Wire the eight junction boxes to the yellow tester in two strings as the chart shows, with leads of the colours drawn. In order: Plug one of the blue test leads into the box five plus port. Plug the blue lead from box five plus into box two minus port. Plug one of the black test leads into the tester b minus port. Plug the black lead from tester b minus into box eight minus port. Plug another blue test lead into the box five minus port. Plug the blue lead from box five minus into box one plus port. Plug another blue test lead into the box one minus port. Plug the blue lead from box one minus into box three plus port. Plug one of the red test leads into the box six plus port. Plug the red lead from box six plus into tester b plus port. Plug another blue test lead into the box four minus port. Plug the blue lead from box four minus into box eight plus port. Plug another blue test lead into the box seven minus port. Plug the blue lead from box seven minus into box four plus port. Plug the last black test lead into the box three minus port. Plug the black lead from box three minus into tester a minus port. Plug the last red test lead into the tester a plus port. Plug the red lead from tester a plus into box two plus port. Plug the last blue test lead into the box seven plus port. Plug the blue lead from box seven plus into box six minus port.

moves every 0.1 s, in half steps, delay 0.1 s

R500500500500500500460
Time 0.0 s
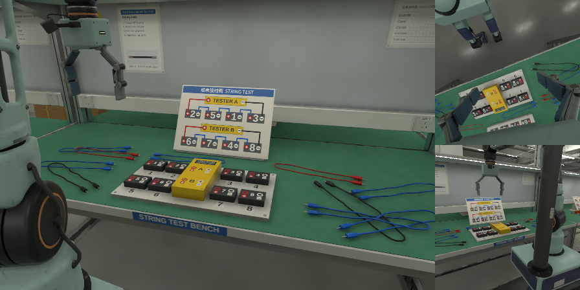C521 R423534428500600499408500538138e430464341

R507510508500500500460
R518526523500500500460
R531542541495508502460
R541556557488518505460
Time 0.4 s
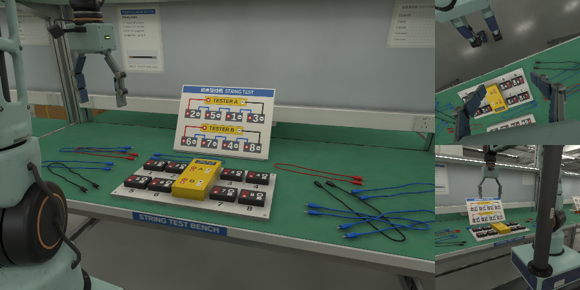C521 R425538432500600499408500539106e430465343

R543560560484528510460
R540552554483534511460
R533538541483532511460
R522530532488524510472
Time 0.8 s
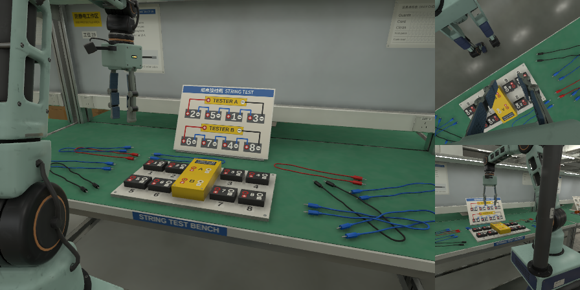C521 R434549444491599487418500558048e432471363

R514520521493516505500
hold
R500500500
R498500499502500501500
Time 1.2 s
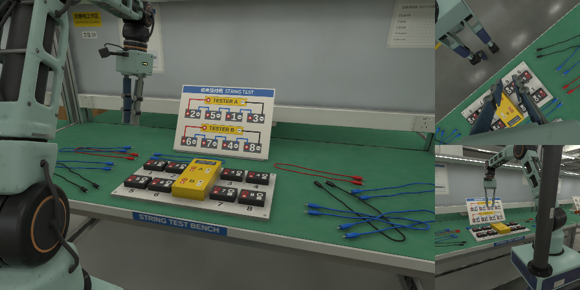C521 R437553447486598483424500565027e434475372

R500500500
hold
R500500500 B502502500
B509507500
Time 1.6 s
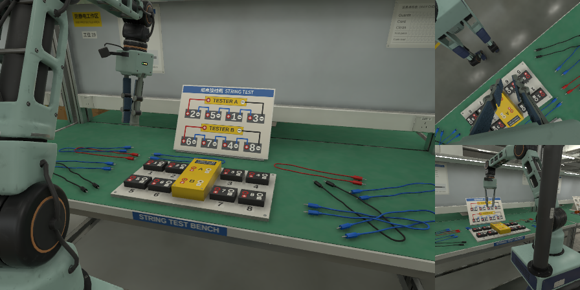C521 R437553447485598484424500566027e435475372

B517515500
B525522500
B532527500
B536530500
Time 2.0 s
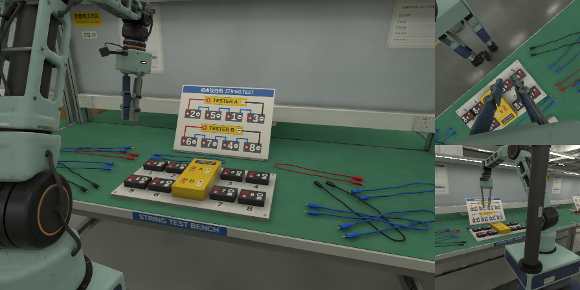C521 R433553457485598484424500565027e432475380

B538532500
B538533501
B537532501
B533528500
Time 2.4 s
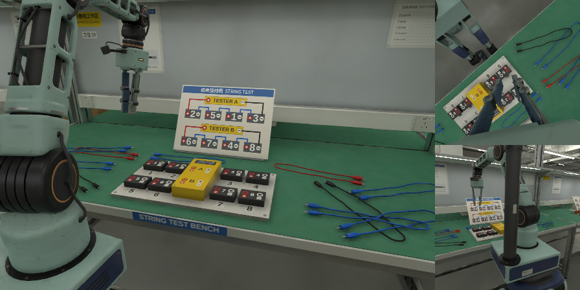C521 R426553478485598484424500565027e425475400

B527523500
B520517500
B512510500
hold
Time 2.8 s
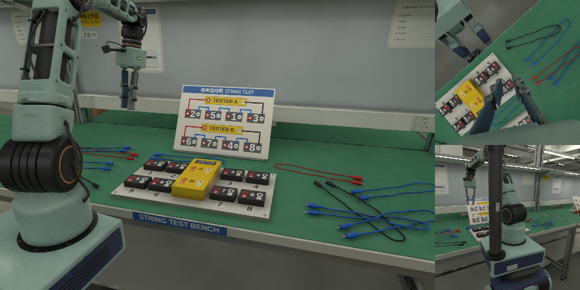C521 R421553492486598483424500565027e420475416

hold
hold
hold
hold
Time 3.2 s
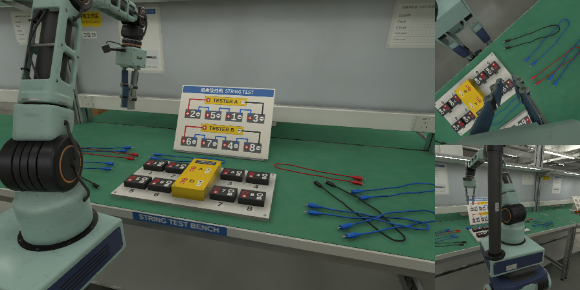C521 R422553492485598483424500565027e420475417

hold
R511514514495512506500
R524532532487526512500
R540550550481538519500
R546560559480548526500
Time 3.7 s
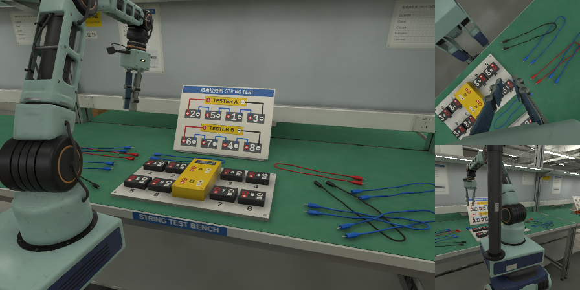C521 R424556496480596481431500572027e422479423

R551564562482552531500
R552566560485552533500
R552566560490552533500
R550566560492554534500
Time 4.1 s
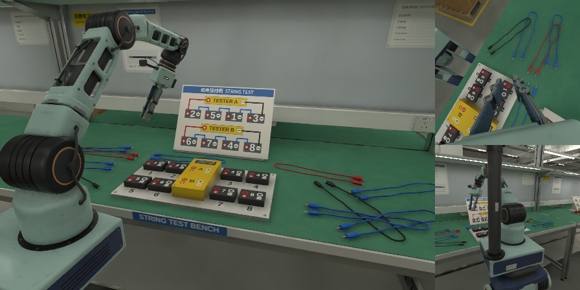C521 R434569509453586480461500592027e437498441

R550566560495554536500
R550566557500552536500
R550574557503550533500
R544580554505546530500
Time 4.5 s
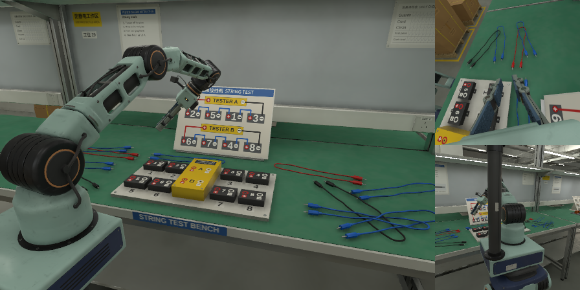C521 R445584521428569499499501600027e454517446

R526582540505532521500
R505576525503516508500
R488556514502506501500
R483534507
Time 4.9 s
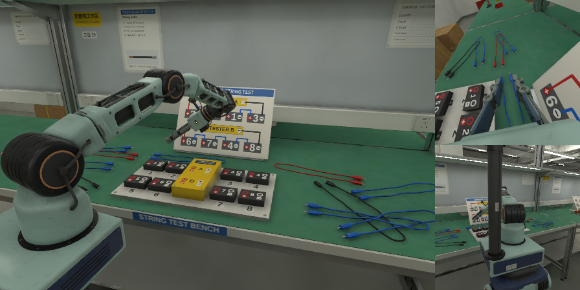C521 R451601530420557518522501598027e463531447

R487518503
hold
hold
R500500500
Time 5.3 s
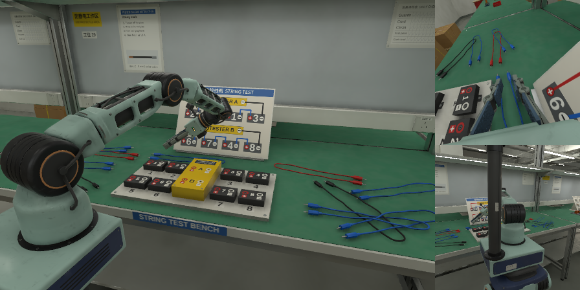C521 R449606531420557519523500597027e462533448

hold
hold
hold
R483510507500498500500
R465522511500496500500
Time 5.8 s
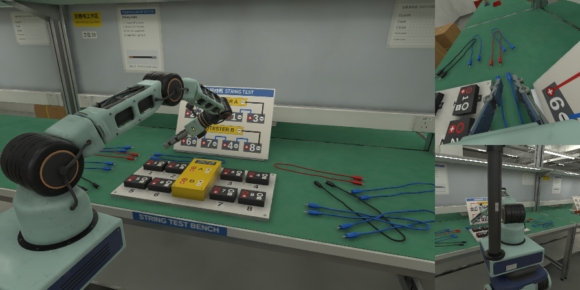C521 R448606531420557519523500597027e462532448

R454534515500496500500
R457536514500496500500
R466536510500496500500
R479532505
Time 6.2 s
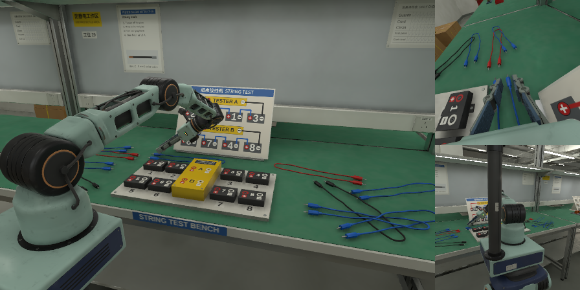C521 R438614534420557515519501598027e458538451

R487526503
R492520503
R496510500
hold
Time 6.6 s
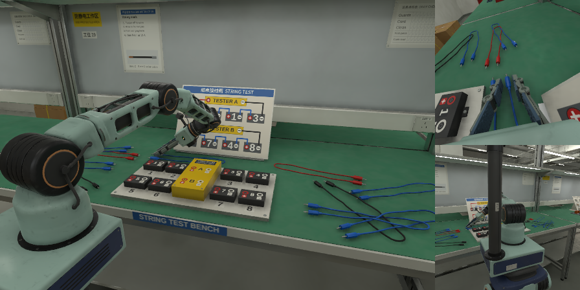C521 R437617534419557515519500598027e458540452

R496510500500500500473
hold
R496510503
R497510505501502498500
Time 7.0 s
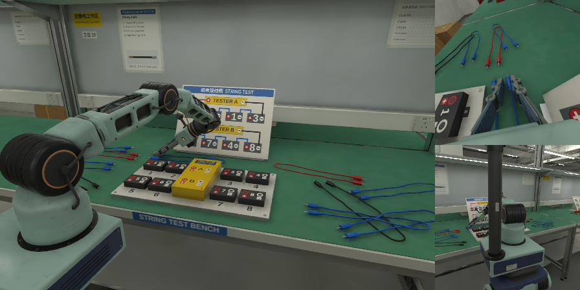C521 R436617534419557515519501598013e458540452

hold
hold
hold
hold
R501480503
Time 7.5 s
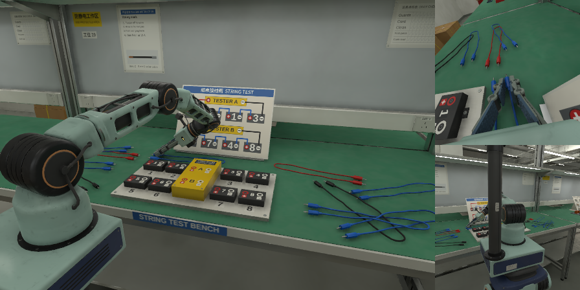C521 R436617534419557515519500598012e458540452

R500446500
R497406485499502493500
R494392468497502485500
R488408453491506469500e433346459
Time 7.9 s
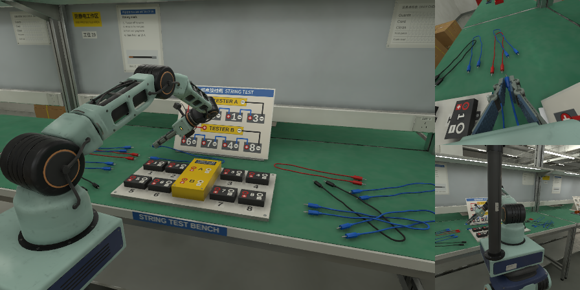C521 R436604532422560517521500598012e456528450

R484436440486510452500
R478458428484512443500
R479472422480512438500
R478486419478512437500
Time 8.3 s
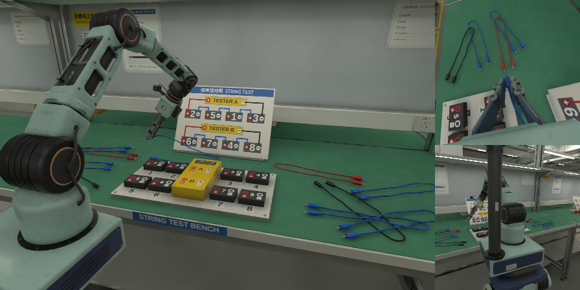C521 R432591518449585516529500596012e438494438

R478494419476512436500
R480498420476514438500
R479500422474514437500
R479502422471514438500
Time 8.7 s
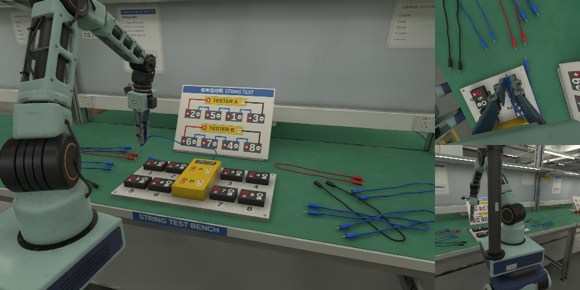C521 R427589500493600503538500592012e414479424

R479502422469516437500
R481506418468516439500
R481512418467514441500
R485526427475510456500
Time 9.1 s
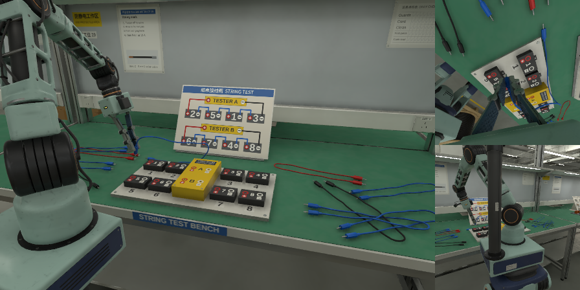C521 R423590483535591481548500588012e394480420

R490542441486506475500
R495546461494504490500
R497540487497502496500
R498526499
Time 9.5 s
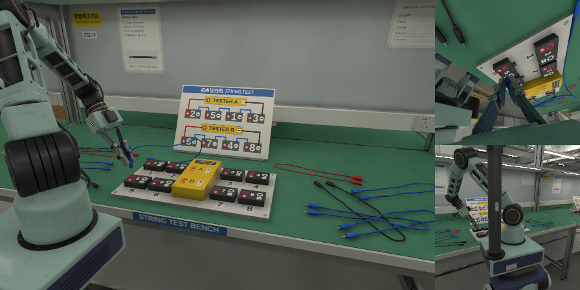C521 R421599472549582471552500586012e382487422

R499512502
hold
R500500500
hold
hold
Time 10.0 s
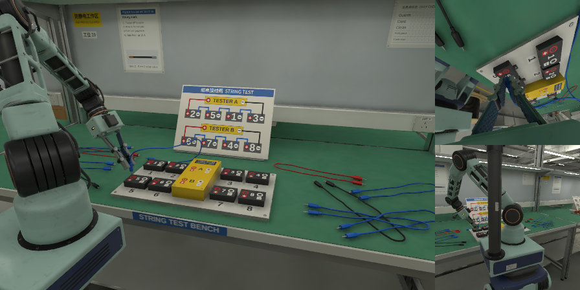C521 R421601472549582470552500586012e381488424

R501504498
R501508498
R503510499
R502512501
R500512500
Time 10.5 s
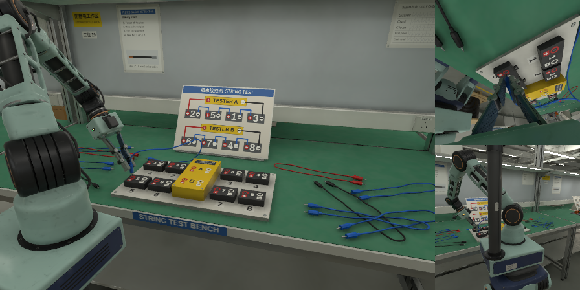C521 R422602472550582470552500586012e381489425

R498510499
R500506500
hold
hold
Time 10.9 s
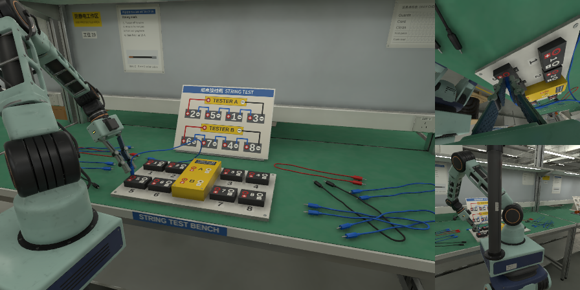C521 R422604472550582470552499586012e380490426

hold
R500512500
R500524500
R500530500
R500528500
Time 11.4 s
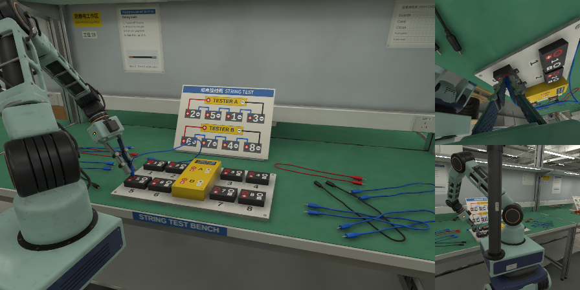C521 R422606472550581470552500586012e380491427

R500522500
hold
R500520500
hold
R500518500
R500508500
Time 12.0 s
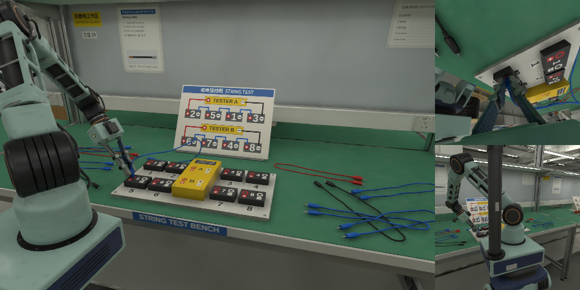C521 R422607472551581470552499585012e379493428

R500498500
R500496500
hold
hold
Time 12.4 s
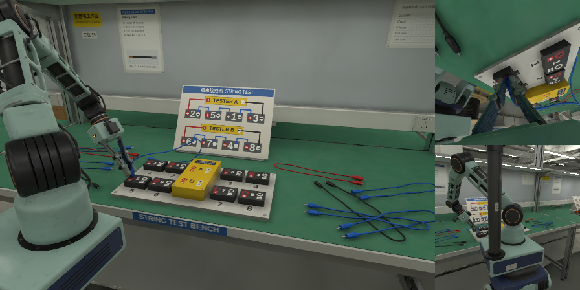C521 R422607472550582470552500586012e379492427

R500496500500500500511
hold
hold
hold
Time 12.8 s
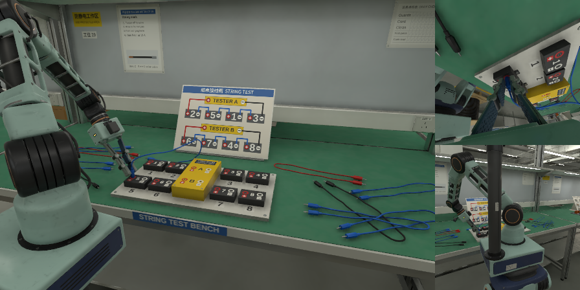C521 R422607472550582470552500586019e380491427

R494488504500500500505
R486462511
R485430517506498510500
R492404520512494524500
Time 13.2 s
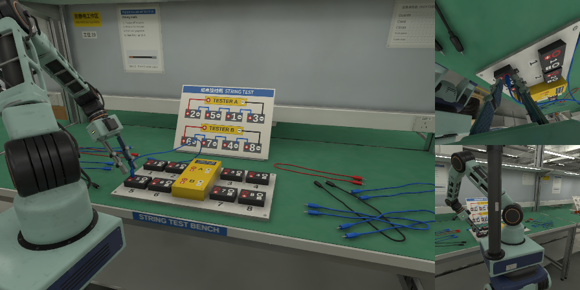C521 R420603473549582471552500586028e380490425

R506392523521492538500
R520398531525490547500
R535414545526488554500
R548438565527488557500
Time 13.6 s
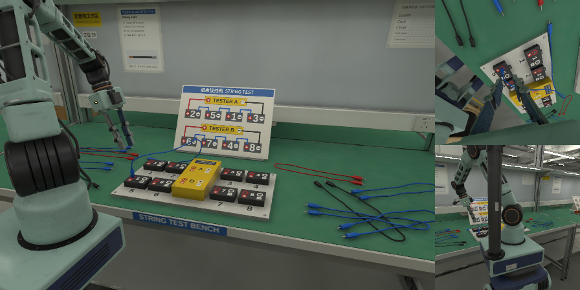C521 R421581478528595486546500589028e397474410

R557462578525488557500
R562482586525488557500
R564500589525488557500
R564512591524488559500
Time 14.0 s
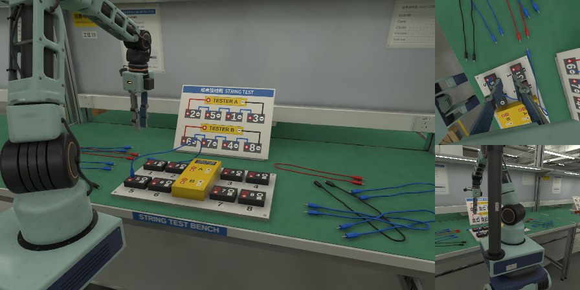C521 R432571494486599505538501593028e414472412

R559534586521488560500
R555560577521488560500
R544584559519490559500
R531602541516490556500
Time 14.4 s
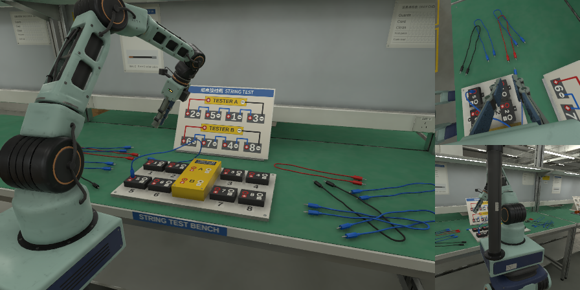C521 R445577512444581516528501596028e437489433

R517606529513492545500
R502598521507496526500
R490578515503500511500
R482552509e496530516
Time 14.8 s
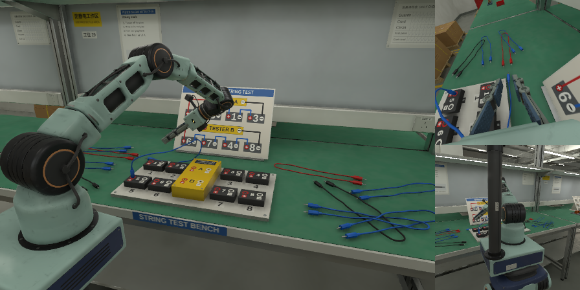C521 R450598520421558518522500598028e457517445

R485530503
R490514502
hold
hold
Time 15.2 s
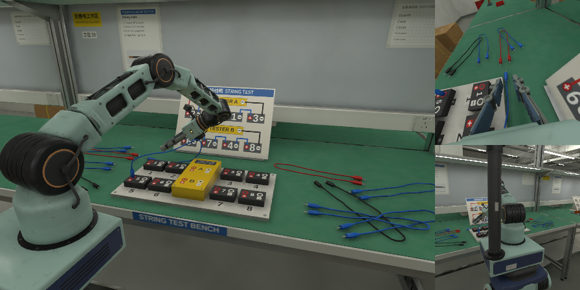C521 R447605521420557519523500597028e456521447

hold
hold
R481506502500504500497
R462510503500508500500
R448512505500512500500
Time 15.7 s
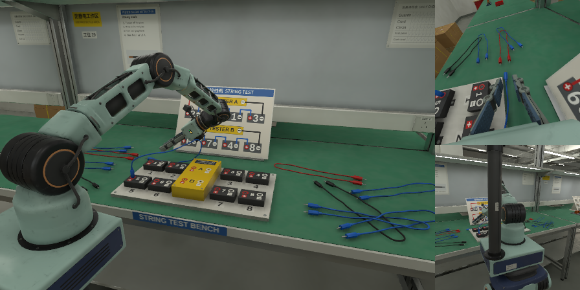C521 R446606521420557520524500597026e456520447

R443514507500514500500
R447520507500514500500
R457524505500510500500
R477530502498506499500
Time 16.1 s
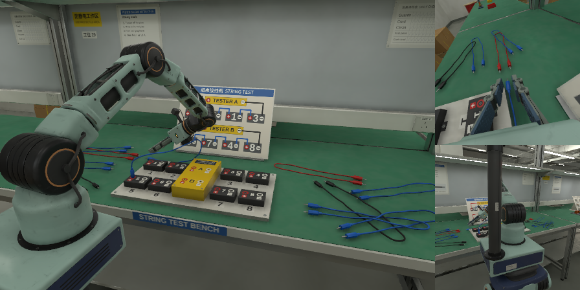C521 R434609522423557528533500594025e450513446

R493530501
R499520502500500500500
R501510503
R502504505
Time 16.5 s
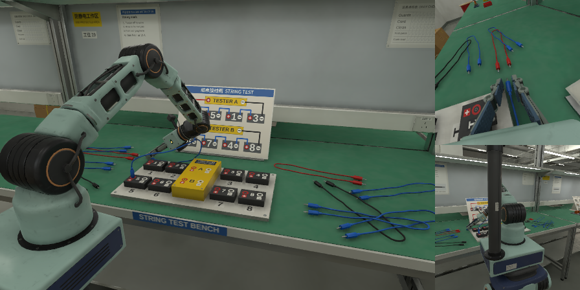C521 R431615523423557529536500593025e449515448

R503502511
R506502514
R508506515
R507506517
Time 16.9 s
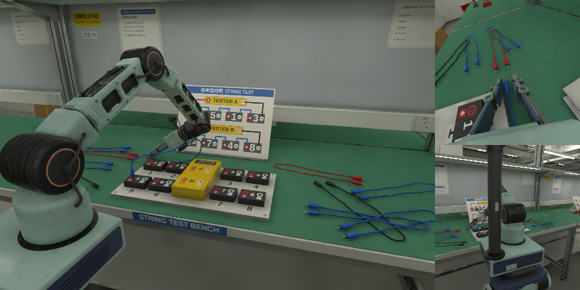C521 R432615525423557529536500593025e450517448

R507506513
R509504505
R514504498
R511508497
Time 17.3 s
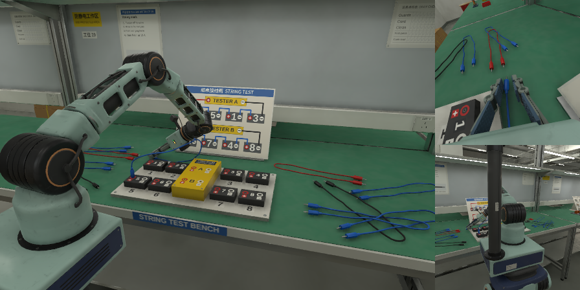C521 R433617527423557529536500593025e451520449

R504510497
R500508500
hold
hold
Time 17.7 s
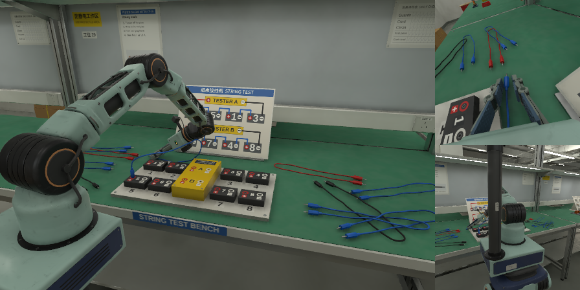C521 R435617527423557529536500593025e452521449

R500508500501500498475
hold
hold
hold
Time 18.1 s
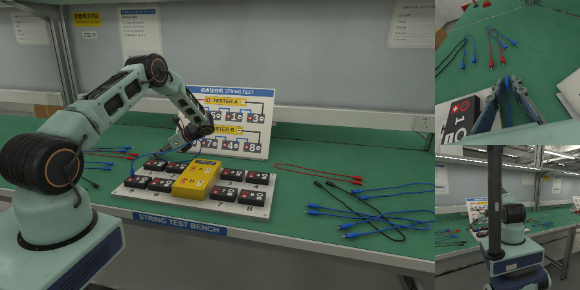C521 R434617526423557529535500594015e452521449

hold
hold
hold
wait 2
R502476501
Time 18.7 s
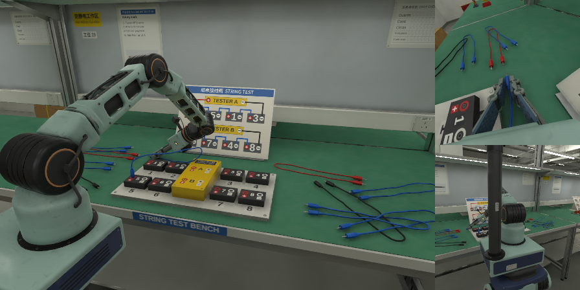C521 R434617526423557529535500594012e452521449

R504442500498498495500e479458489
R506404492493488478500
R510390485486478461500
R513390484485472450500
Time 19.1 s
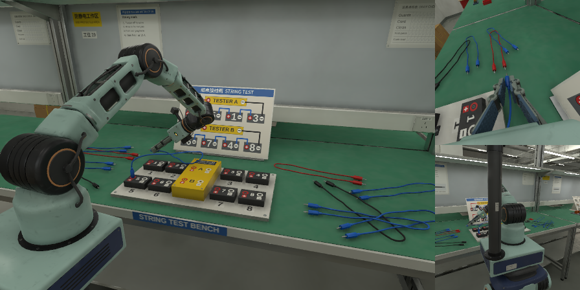C521 R435606526426563526532499595013e447512447

R512398481486468444500
R517404475489466438500
R524410467493466438500
R537428454498466438500
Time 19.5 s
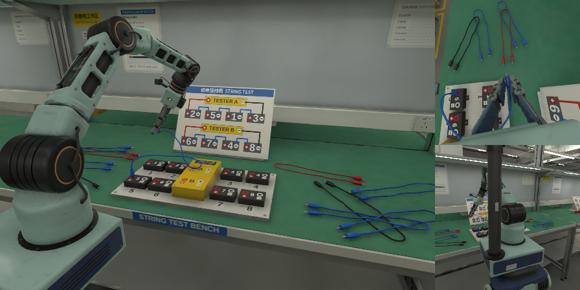C521 R438584522454589506510499599012e431498442

R548448441500466439500
R556470430504466439500
R562490426507468438500
R566510424511468438500
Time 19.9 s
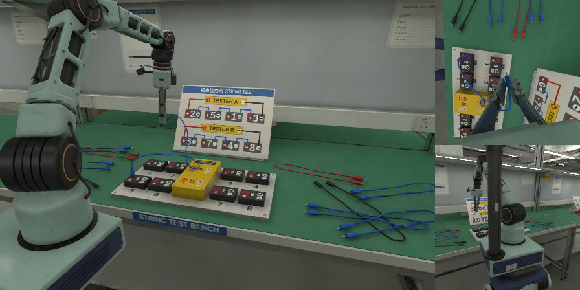C521 R448572510497600501485498599012e416484430

R562528426516468438500e446450407
R550560438518468442500
R533586454519468449500
R515594474513478466500
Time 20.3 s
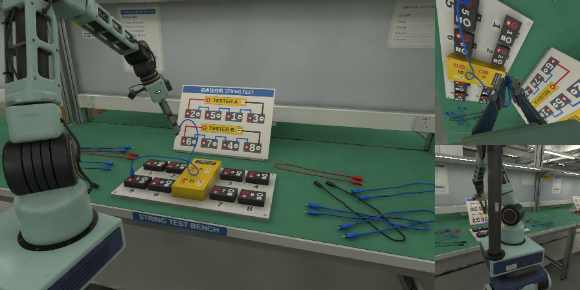C521 R462579494538591517462499592012e405473411

R506590485506488483500
R503568495
R502548496
R499526497500500500500
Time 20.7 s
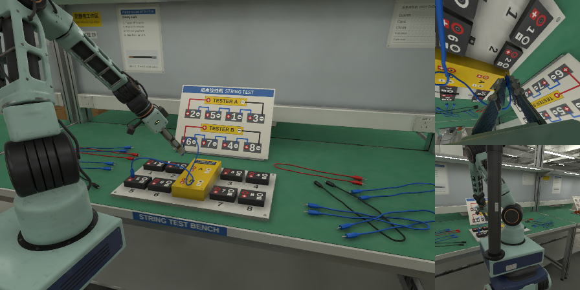C521 R464596491550582528452500588012e393479418

hold
hold
R500500500
hold
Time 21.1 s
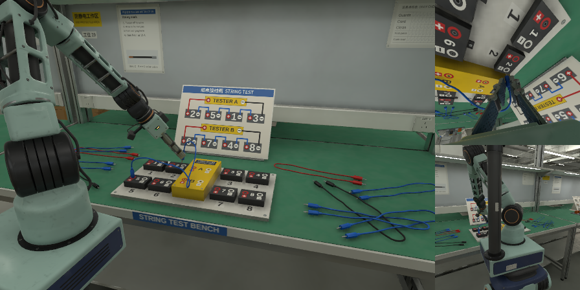C521 R464600490551582528452500588012e392481420

hold
hold
R500506504
R501512507
R502514505
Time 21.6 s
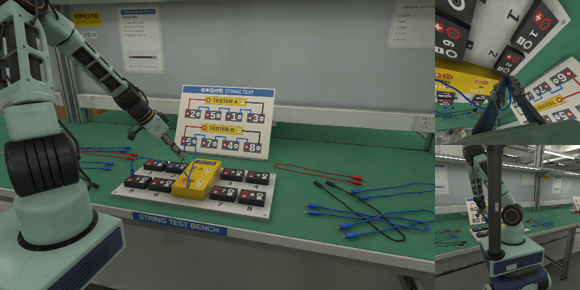C521 R464601491550582528452500588012e392481420

R500512500
R500510500
R500510500
hold
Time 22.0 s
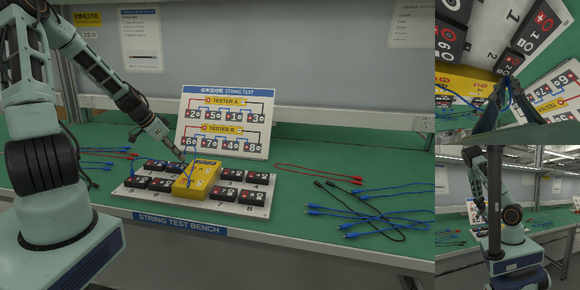C521 R464603491551582528452500588012e392483423

R498506499
hold
hold
hold
hold
